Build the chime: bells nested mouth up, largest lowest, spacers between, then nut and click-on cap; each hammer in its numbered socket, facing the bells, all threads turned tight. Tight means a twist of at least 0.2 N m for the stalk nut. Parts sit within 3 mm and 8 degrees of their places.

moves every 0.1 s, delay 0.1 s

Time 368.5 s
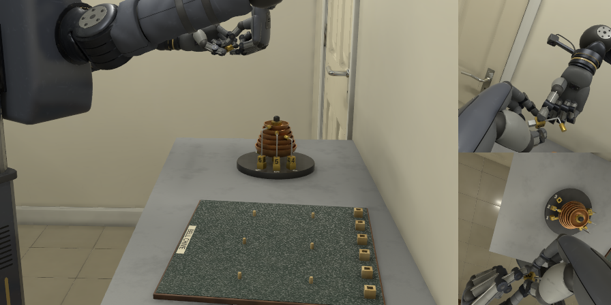C517 R502557661420551531547586481004t515531624i516555625m507545563r490542557l478542551e517514571 L499557663565535433424533444012t516472624i516434626m506456567r490459559l478460554e383576717

Lm500499504r500500504l500500502
Lm500500502
L497498503i500501499m500500502r500500502
L491495509m500500502l500500502
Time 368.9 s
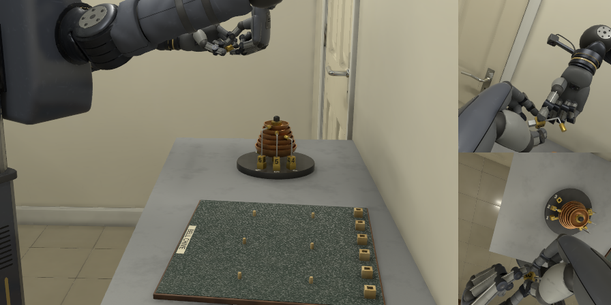C517 R502557661419551531547586481004t515531624i516555625m507545563r489542556l478542551e517514571 L499557663565535433424533444012t516472624i515434626m506456572r490460565l478461557e383576717

L483491517r500500501
L476487525l501500501
R503504501 L472484529t499500500e467475522
R510513501499498500500 L470483531
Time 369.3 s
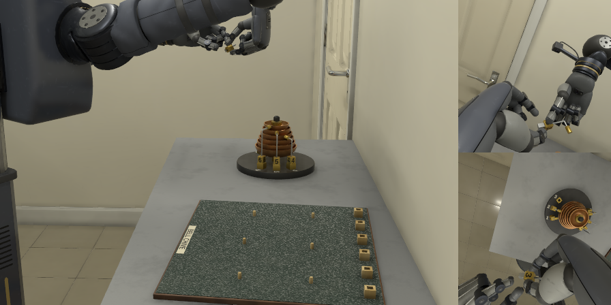C517 R502557661419550531547586481004t515531624i516555625m507545563r489542556l478542551e517514571 L493554670565535433424533444012t516472624i516435625m506456574r490460566l478461559e375573722

R520524501499495500500 L473485528
R528534502499492499500 L480489521
R533540502499491499500 L488493512
R535542502499491499500
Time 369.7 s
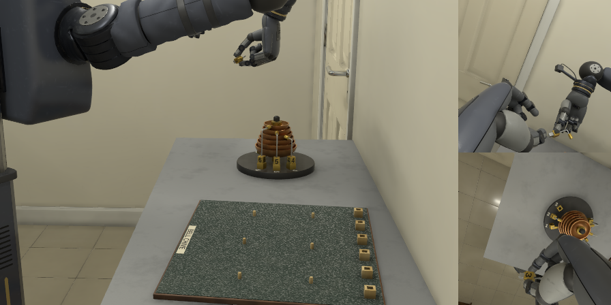C517 R510566662418551525548586483004t515531624i516555625m507545563r489542556l478542551e519517574 L481547681565535433424533444012t515472624i516435625m506456574r490460566l479461559e361563729

R535543502499491499500e504514523 L499499501
R535543502499491498500e503513527
R535542502497492496500
R534540501492493493500
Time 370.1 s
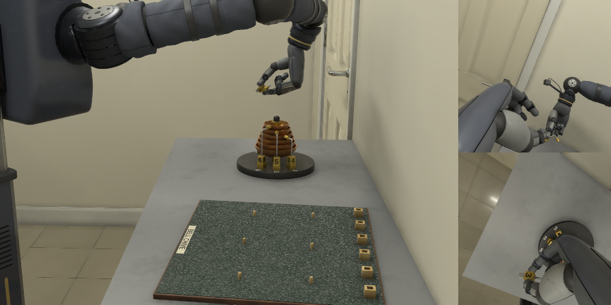C517 R525585662416552513551585489004t515531624i516555625m507545563r489542556l478542551e520524585 L480547682565535433424533444012t515472624i516435625m506456574r490460566l479461559e359561730

R530534499487494489500
R523524498484497486500e496508531
R515514497482500483500e496504525
R508505497481502482500e495500521
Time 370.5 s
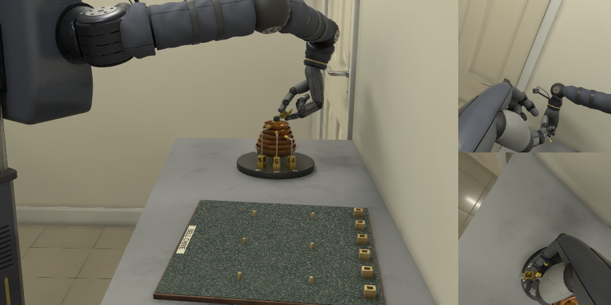C517 R538600661423564496563575481004t515531624i516555625m507545563r489542556l478542551e519529600 L480547683565535433424533444012t515472624i516435625m506456574r490460566l479461559e359561730

R504501496480502482500
R502500496480503482500 L500500500
R502500497481503483500
R503501497481503483500
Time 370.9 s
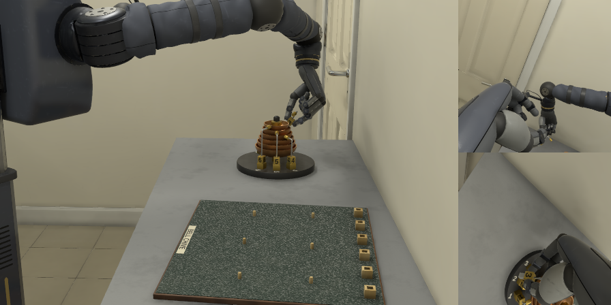C517 R541602659442578478579548461004t515531624i516555625m507545563r489542556l478542551e517528609 L480547682565535433424533444012t515472624i516435625m506456574r490460566l479461559e359561730

R503502496481503483500
R502503494481502483500
R498505489483502486500
R490509481489502490500e499498502
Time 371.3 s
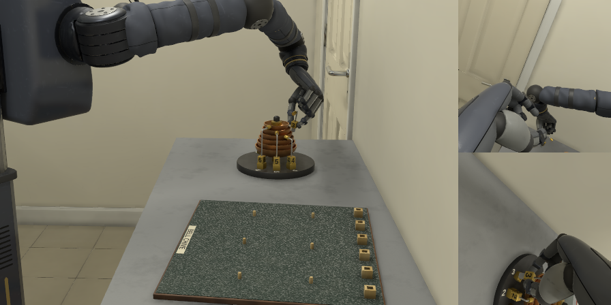C517 R543603656461582458585514449004t515531624i516555625m507545563r489542556l478542551e512529620 L480547682565535433424533444012t515472624i516435625m506456574r490460566l479461559e359561730

R486513476494501495500e504494490
R488514479
R491511486t502514496r500501500
R496506494
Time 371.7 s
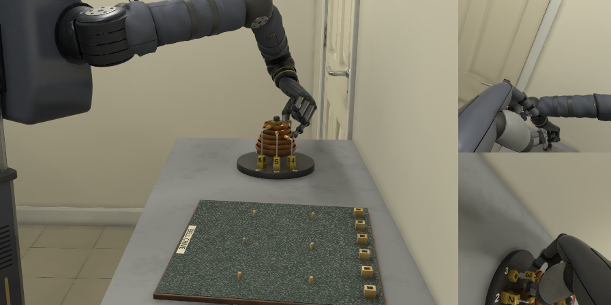C517 R539608648468580449585500447004t515531624i516555625m507545563r489542556l478542551e513528619 L480547682565535433424533444012t515472624i516435625m506456574r490460566l479461559e359561730

hold
hold
hold
R500500500499501499500
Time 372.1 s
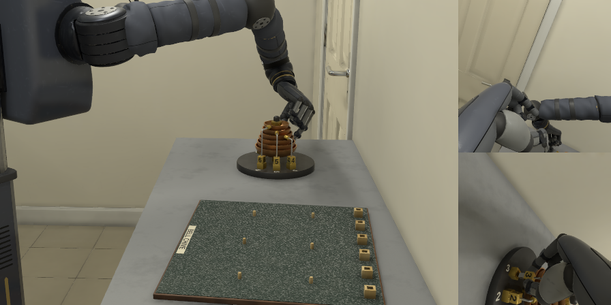C517 R538609646468580449585500447004t515531624i516555625m507545563r490543556l478542551e513529617 L480547683565535433424533444012t515472624i516435625m506456574r490460566l479461559e359561730

R500500500498501499500
R500501500498501499500
R501502500498502499500
R501504500
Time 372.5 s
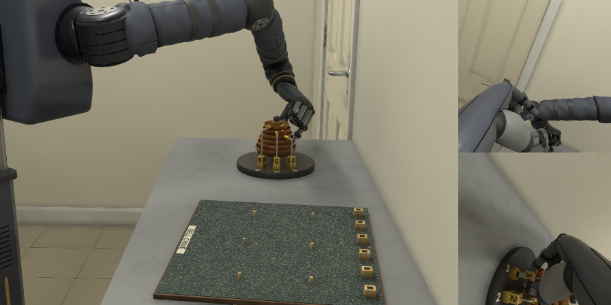C517 R538610646468579448584498446004t515531624i516555625m507545563r490543556l478542551e513529619 L480547683565535433424533444012t515472624i516435625m506456574r490460566l479461559e359561730

R500505499
hold
R500501500
hold
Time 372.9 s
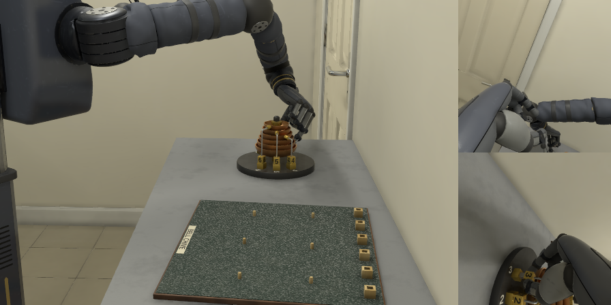C517 R538611646468579448583497444004t515531624i516555625m507545563r490543556l478542551e513531619 L480547682565535433424533444012t515472624i516435625m506456574r490460566l479461559e359561730

hold
R499502500
R499504500
R500505500e502508497
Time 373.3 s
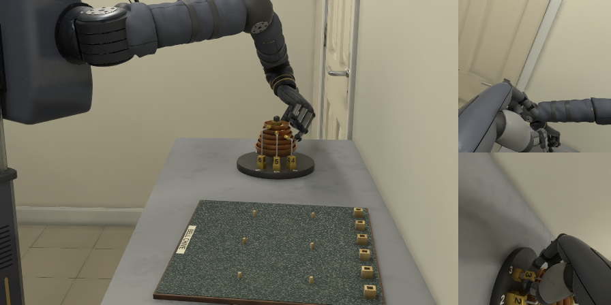C517 R538612646468579448583497444004t515531624i516555625m507545563r490543556l478542551e513531620 L480547682565535433424533444012t515472624i516435625m506456574r490460566l479461559e359561730

R500505500e503510495
hold
hold
hold
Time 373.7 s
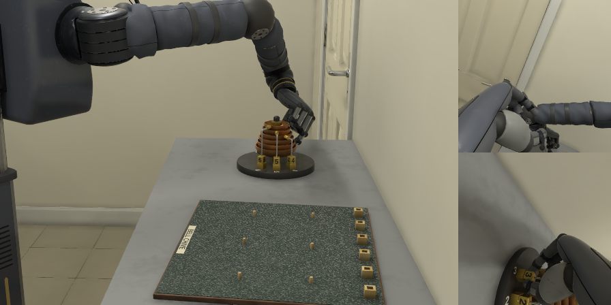C517 R538613646468579448583497444004t515531624i516555625m507545563r490543556l478542551e513534619 L480547682565535433424533444012t515472624i516435625m506456574r490460566l479461559e359561730

Rt502510497i502490496
Rt501503499i501497499
Rt500499500i500501500
Rt500498500i500502500
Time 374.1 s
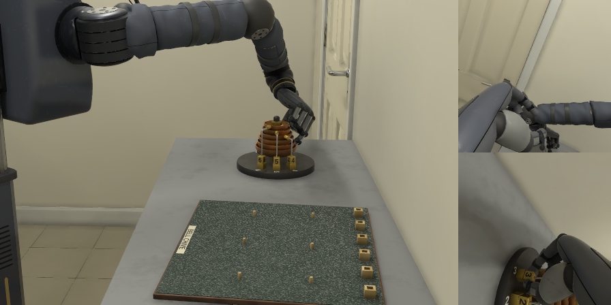C517 R538613646468579448583497444005t516531624i516555625m507545563r490543556l478542551e513534619 L480547682565535433424533444012t515472624i516435625m506456574r490460566l479461559e359561730

Rt500497500i499503500
Rt500497500i499503500
Rt500499500
Rt500501500i499505500m500498503r500498503l501498503
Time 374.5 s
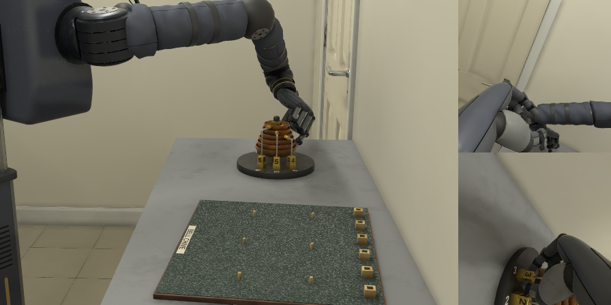C517 R538613646468579448583497444009t515527624i516558626m507545563r490543556l478542551e513534619 L480547682565535433424533444012t515472624i516435625m506456574r490460566l479461559e359561730

R501499501t500503501m500497505r500499503l501497505
R505495507i500504500m500499507r500498506l500499503
R509488513i500502500m500500504r500499503l500499505
R510473515m500500502r500500502
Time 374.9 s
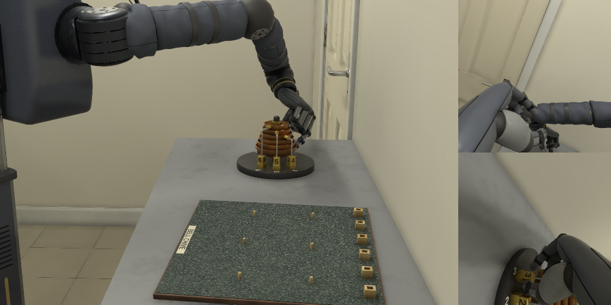C517 R539613647468579448583497444009t515529625i515563626m507542568r490541560l478540555e513535620 L480547682565535433424533444012t515472624i516435625m506456574r490460566l479461559e359561730

R510460515m500500502r500500502l501499503
R510451513500499500500l501500502
R509449510500497500500m500500502r500500502e494476504
R508457503500491500500m499500502r500500502e496470495
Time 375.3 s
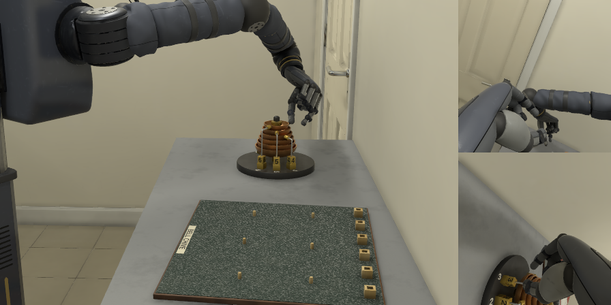C517 R544598654468579447583497445009t515530625i515564626m507542571r490541563l478539559e511530623 L480547683565535433424533444012t515472624i516435625m506456574r490460566l479461559e359561730

R508469497500484500500e501472485
R507481491500481500500m500501502
R506488489500480499500r500499501
R505491488500481500500m500501501
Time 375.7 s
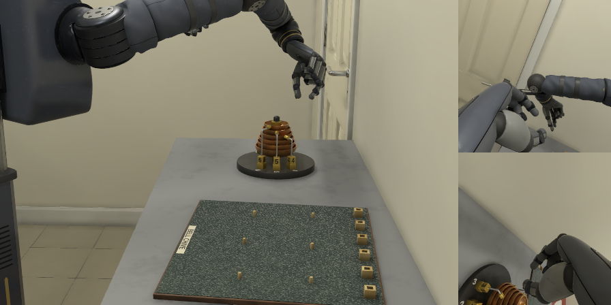C517 R547583653479579442593497462009t515530625i515564626m506543573r490541565l479539560e511518618 L480547683565535433424533444012t515472624i516435625m506456574r490460566l479461559e359561730

R504491489500481500500
R504491489500480500500
R504491488500480500500e508494467
R503490488500481500500e507496466
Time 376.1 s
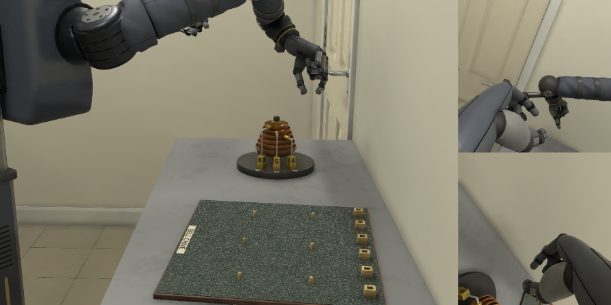C517 R550580648497579439600497491009t515530625i515564626m506543574r490540566l479539560e513512606 L480547683565535433424533444012t515472624i516435625m506456574r490460566l479461559e359561730

R500491490500483500500e506499469
R489494497500494500500e502500489
R477499505500507500500
R474502512500515500500
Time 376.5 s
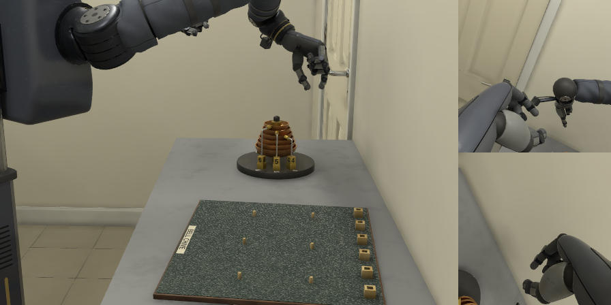C517 R550576644510579440599497512009t515530625i515564626m506543574r490540566l479539560e516511594 L480547682565536433424533444012t515472624i516435625m506456574r490460566l479461559e359561730

R476504514499519500500
R478505513500520500500
R478506512500520500500
R478505511500520500500e493506527
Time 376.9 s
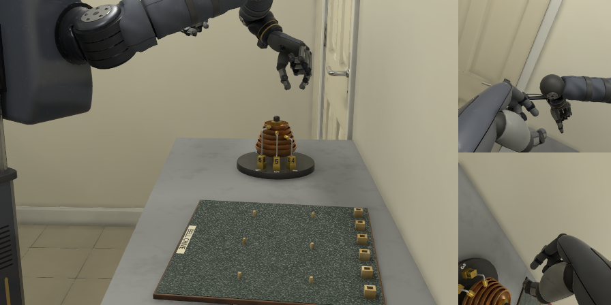C517 R539578649495579439599497487009t515530625i515564626m506543574r490540566l479539560e514513606 L480547683565535433424533444012t515472624i516435625m506456574r490460566l479461559e359561730

R478505512500520501500e489500528
R478505512500519501500e486495527
R480505511500518500500e486495525
R484504508500514500500e488495519
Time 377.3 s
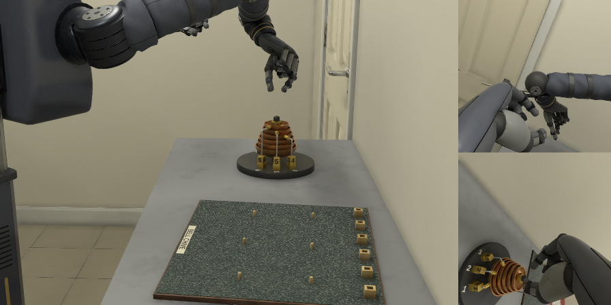C517 R528580654477579443591497459009t515530625i515564626m506543574r490540566l479539560e509514617 L480547682565535433424533444012t515472624i516435625m506456574r490460566l479461559e359561730

R489503506500510500500e492499513
R494501503500506500500e495499507
Re498499502
hold
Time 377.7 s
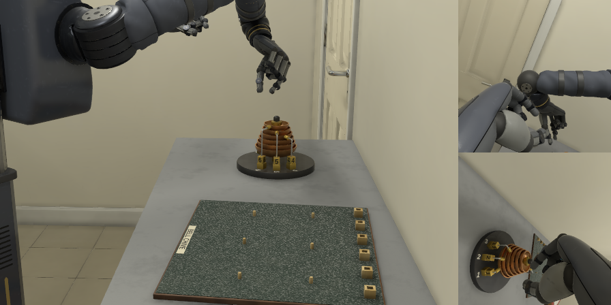C517 R523581657468579447583497445009t515530625i515564626m506543574r490540566l479539560e505513623 L480547682565535433424533444012t515472624i516435625m506456574r490460566l479461559e359561730

hold
hold
hold
hold
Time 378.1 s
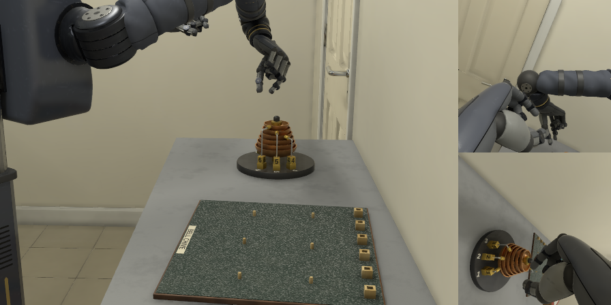C517 R523581657468579448583497444009t515530625i515564626m506543574r490540566l479539560e505513623 L480547682565535433424533444012t515472624i516435625m506456574r490460566l479461559e359561730

hold
hold
hold
hold
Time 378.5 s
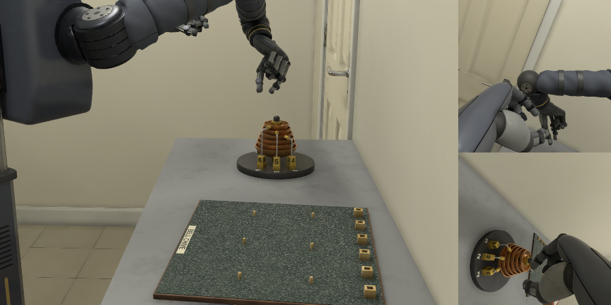C517 R523581657468579448583497444009t515530625i515564626m506543574r490540566l479539560e505513623 L480547682565535433424533444012t515472624i516435625m506456574r490460566l479461559e359561730

done
